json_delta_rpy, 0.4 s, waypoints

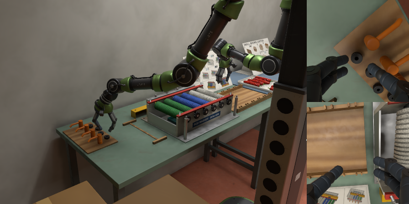R 461 -299 163, 0 0 -100, 0 100 0, 53, tips 0 -35 145, 12 35 147, -12 35 147. L 564 512 65, 0 0 -100, 70 71 0, 33, tips 0 26 146, 12 -24 147, -12 -25 147. Base. Camera -531 1125 719, 70 -60 -39, -65 -76 0

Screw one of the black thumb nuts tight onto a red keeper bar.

{"right": {"position": {"x": 0.1, "y": 0.1, "z": 0.0}, "thumb": {"thumb_x": 0.0, "thumb_y": -0.3, "thumb_z": 0.0}}, "left": {"position": {"x": 2.7, "y": -2.0, "z": -47.3}, "rotation": {"roll": -0.1, "pitch": 0.1, "yaw": -0.5}, "grip": 0.27, "thumb": {"thumb_x": 0.0, "thumb_y": -0.1, "thumb_z": 0.0}, "index": {"index_x": 0.0, "index_y": -0.3, "index_z": 0.1}, "middle": {"middle_x": 0.0, "middle_y": 0.5, "middle_z": 0.3}}}
